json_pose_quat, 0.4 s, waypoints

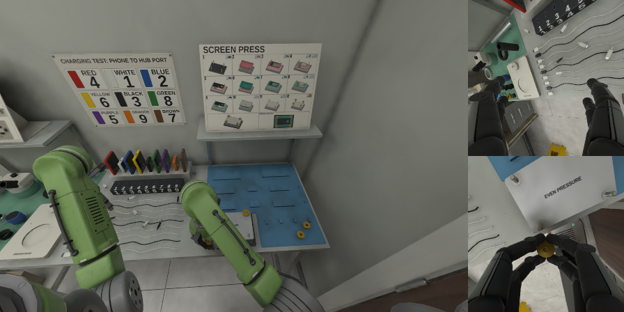R 352 97 106, 0 -1 -100, -32 -95 1, 0, tips 19 -8 144, 18 8 144, -18 8 144, -18 -8 145. L 417 505 223, 19 47 -86, -26 -82 -50, 126, tips 18 74 147, 18 -74 146, -18 -74 146, -18 74 147. Base. Camera 116 5 716, 74 3 -67, 4 -100 0
{"right": {"position": [0.352, 0.097, 0.106], "rotation": [0.007, 0.986, -0.164, 0.000], "gripper": 0.000, "thumb": [0.019, -0.008, 0.144], "index": [0.018, 0.008, 0.144], "middle": [-0.018, 0.008, 0.144], "ring": [-0.018, -0.008, 0.145]}, "left": {"position": [0.417, 0.505, 0.223], "rotation": [0.255, -0.953, 0.151, -0.061], "gripper": 0.126, "thumb": [0.018, 0.074, 0.147], "index": [0.018, -0.074, 0.146], "middle": [-0.018, -0.074, 0.146], "ring": [-0.018, 0.074, 0.147]}, "base": [0.000, 0.000, 0.000]}

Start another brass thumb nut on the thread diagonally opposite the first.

{"right": {"position": [0.353, 0.105, 0.097], "rotation": [0.001, 0.994, -0.109, 0.000], "thumb": [0.018, -0.006, 0.143], "index": [0.018, 0.002, 0.141], "middle": [-0.018, 0.003, 0.141], "ring": [-0.018, 0.000, 0.141]}, "left": {"rotation": [0.258, -0.952, 0.152, -0.060], "middle": [-0.018, -0.074, 0.147]}, "base": [0.001, 0.000, 0.000]}
